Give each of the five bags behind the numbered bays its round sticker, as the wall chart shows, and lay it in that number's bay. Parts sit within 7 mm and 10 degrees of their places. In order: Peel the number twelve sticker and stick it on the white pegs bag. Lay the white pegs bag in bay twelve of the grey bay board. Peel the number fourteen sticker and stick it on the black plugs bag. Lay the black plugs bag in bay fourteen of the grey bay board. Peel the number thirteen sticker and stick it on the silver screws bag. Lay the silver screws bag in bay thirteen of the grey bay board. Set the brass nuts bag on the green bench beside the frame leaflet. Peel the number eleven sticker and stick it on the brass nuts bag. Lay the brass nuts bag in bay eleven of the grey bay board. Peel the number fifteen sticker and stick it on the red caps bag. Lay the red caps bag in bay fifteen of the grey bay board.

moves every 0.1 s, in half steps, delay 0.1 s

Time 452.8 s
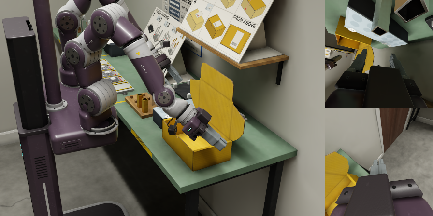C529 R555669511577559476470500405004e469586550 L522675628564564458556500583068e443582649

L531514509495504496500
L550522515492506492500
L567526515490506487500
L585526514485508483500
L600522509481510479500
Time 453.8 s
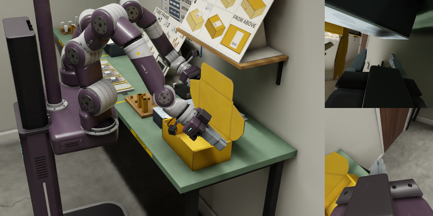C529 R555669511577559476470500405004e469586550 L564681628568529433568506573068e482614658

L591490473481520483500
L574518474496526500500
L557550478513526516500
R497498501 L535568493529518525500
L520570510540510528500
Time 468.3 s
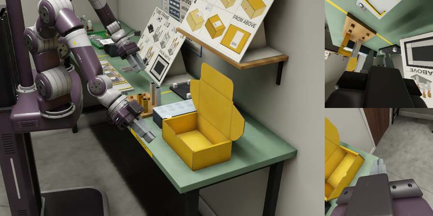C529 R501669521571559461452500412004e424586575 L485684688557571458552508585030e418586693

hold
L502482490500502500500
L507466479500504500500
L513452458503508499500
L521446435503512499500
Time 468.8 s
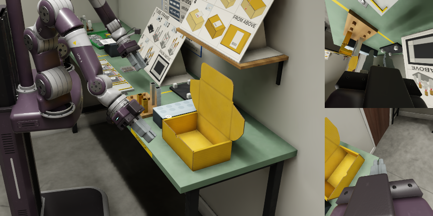C529 R501669521571559461452500412004e424586576 L486680685556571457554508584030e415583690

L528444412503518499500
L533446395504522500500
L537452385504524500500
L539460382503524499500
L539470380503524499500
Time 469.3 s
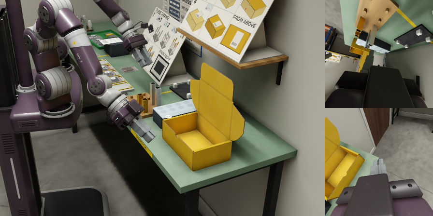C529 R501669521571559461452500412004e424586576 L495666659548573451568504574030e415579681

L540476378503524499500
L541484376503524499500
L541494376503526499500
L540506378503526499500
L539520380503524499500
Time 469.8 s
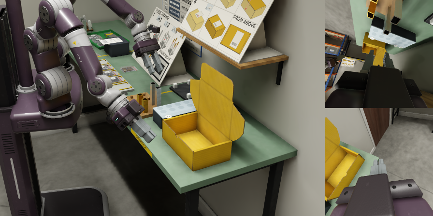C529 R501669521571559461452500412004e424586576 L506663626536575445582502557030e429584670

L535546391503522499500
L530570408503518499500
L518584447501510498500
L506584481
L500564500
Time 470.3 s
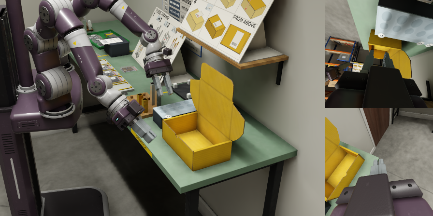C529 R501669521571559461452500412004e424586576 L513679604528577443590500544030e443597659

L498542506
L498524504
L497512501
hold
hold
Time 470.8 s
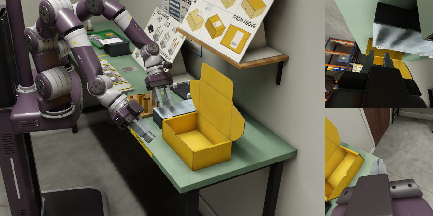C529 R501669521571559462452500412004e424586576 L513688604528577442590500544030e446600658

hold
hold
L506508492500502500500
L513518479
L513522473
L512520477
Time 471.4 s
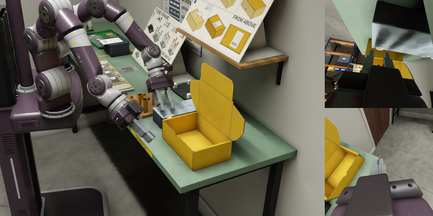C529 R501669521571559461452500412004e424586576 L515691601528577442590500544030e448604655

L510516482
L505512487
L500510494
L499512497
hold
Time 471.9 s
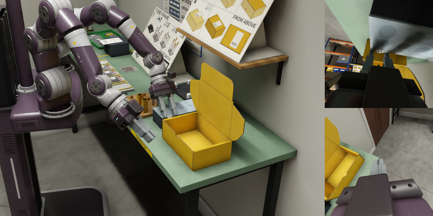C529 R501669521571559462452500412004e424586576 L517694597528577442590500544030e450607653

hold
L498504504500500500492
hold
hold
L498504506503500499497
